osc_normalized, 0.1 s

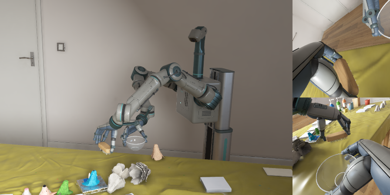R 494 237 60, 3 79 -61, 100 -4 0, 92, tips 15 -9 122, 22 101 120, 4 95 123, -12 94 119, -28 94 102. L 647 291 71, 24 2 -97, -30 95 -6, 90, tips 15 11 121, 21 -93 122, 3 -95 123, -12 -89 119, -28 -89 104. Camera 861 1633 620, -28 -93 -23, -96 28 3

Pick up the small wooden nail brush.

[-0.114, -0.009, -0.007, 0.002, -0.001, -0.072, -0.66, 0.000, 0.000, 0.000, 0.000, 0.000, 0.000, 0.000, 0.000, 0.000, 0.000, 0.000, 0.000, 0.000, 0.000, 0.000, -0.119, 0.052, 0.020, -0.020, 0.031, 0.115, -0.60, 0.000, 0.000, 0.000, 0.000, 0.000, 0.000, 0.000, 0.000, 0.000, 0.000, 0.000, 0.000, 0.000, 0.000, 0.000]
